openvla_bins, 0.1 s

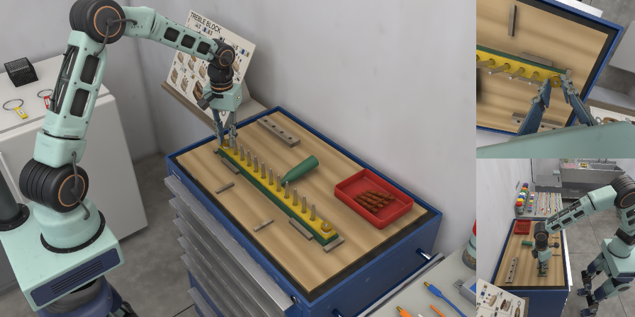R -35 -61 1407, 6 77 63, -92 -21 34, 25. Base. Camera 905, -6 -78 -63

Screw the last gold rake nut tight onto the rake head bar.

128 128 128 129 129 128 65 128 128 128
